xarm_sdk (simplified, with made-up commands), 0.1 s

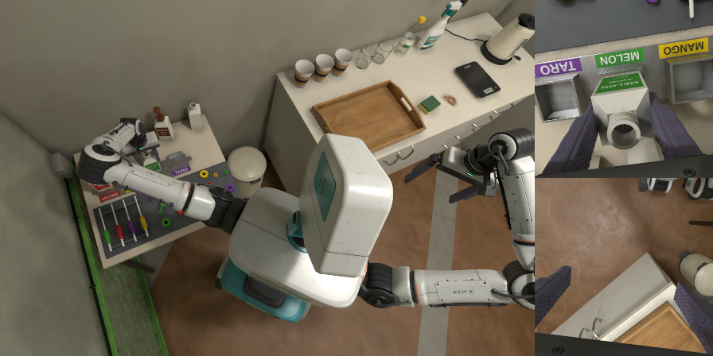R 360 -290 521, 0 0 -100, 0 100 0, 128. L 195 657 105, 0 1 -100, -76 65 0, 55. Base. Camera -139 100 1231, 40 6 -91, 41 -90 12
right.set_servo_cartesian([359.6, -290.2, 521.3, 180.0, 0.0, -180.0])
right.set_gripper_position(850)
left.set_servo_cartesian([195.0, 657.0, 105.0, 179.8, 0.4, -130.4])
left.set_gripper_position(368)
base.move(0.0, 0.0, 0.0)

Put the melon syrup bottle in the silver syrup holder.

left.set_servo_cartesian([195.0, 656.9, 105.0, 179.8, 0.5, -130.4])
left.set_gripper_position(487)
